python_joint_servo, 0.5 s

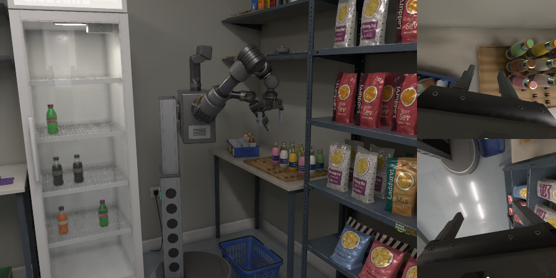R joints 148 40 -125 128 -69 37 -115, 398 -289 1203, -1 0 -100, 96 28 -1, 110. L joints 100 60 -108 86 -54 -8 -65, 643 501 1021, 50 1 -86, 1 -100 0, 52. Torso joints 788. Base. Camera -184 -2096 1499, 14 97 -20, 99 -15 -2
right.servo_j([2.584, 0.702, -2.187, 2.239, -1.201, 0.645, -2.005])
right.gripper.move(0.110)
left.servo_j([1.745, 1.053, -1.877, 1.498, -0.950, -0.139, -1.129])
left.gripper.move(0.052)
torso.move(0.788)
base.move(0.000, 0.000, 0.000)

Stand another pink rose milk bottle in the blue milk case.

right.servo_j([2.584, 0.702, -2.186, 2.239, -1.200, 0.645, -2.004])
left.servo_j([1.702, 0.877, -1.872, 1.685, -0.938, -0.261, -0.954])
